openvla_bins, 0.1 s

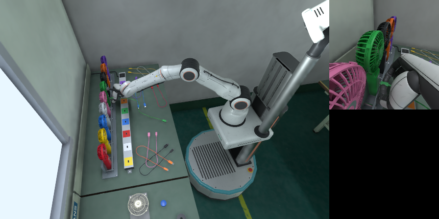R -390 -73 1466, -48 62 62, -14 -75 64, 0, tips 27 52 154, 26 80 156, 9 64 89, -15 61 79, -32 59 72. Base. Camera 1137, -1 -64 -77

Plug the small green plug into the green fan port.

128 130 127 120 129 127 0 128 126 128 128 129 129 128 128 128 128 128 128 128 128 128 128 128 128
